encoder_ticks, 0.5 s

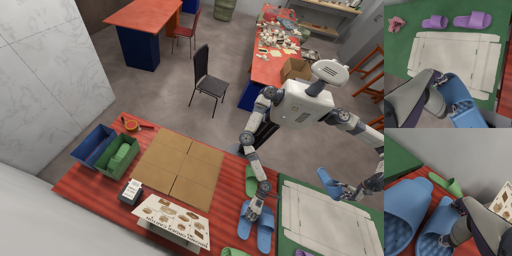R joints 50 6 -70 51 1 -49 72, 720 -39 45, 23 -2 -97, 97 -9 23, 66, tips 16 7 125, 21 88 125, 4 88 125, -13 87 121, -28 87 109. L joints 62 78 -61 111 81 -93 81, 433 378 273, -36 -41 -84, -55 -63 54, 53, tips 16 -15 124, 21 -84 125, 4 -81 125, -12 -86 122, -28 -80 109. Torso joints 791. Base. Camera 1012 -490 1141, -57 -13 -81, -37 92 11
2621,2112,1255,2627,2056,1487,2873,66,16,7,125,21,88,125,4,88,125,-13,87,121,-28,87,109,2753,2934,1349,3316,2971,995,2964,53,16,-15,124,21,-84,125,4,-81,125,-12,-86,122,-28,-80,109,791,0,0,2048

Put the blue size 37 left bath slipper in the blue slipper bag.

2658,2166,1279,2781,2119,1366,2816,47,15,19,124,21,78,125,4,85,125,-13,84,121,-27,83,109,2754,2934,1349,3315,2972,994,2964,38,16,-23,123,21,-76,125,4,-81,125,-12,-83,122,-28,-80,109,790,0,0,2048
